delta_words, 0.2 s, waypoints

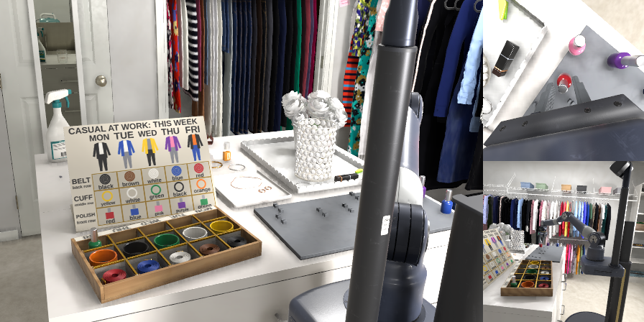R 490 609 1551, 5 98 20, 97 0 -26, 37. Base. Camera 1592, 1 34 94, 100 -3 0

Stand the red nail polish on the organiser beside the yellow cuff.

R up 1 B500500500
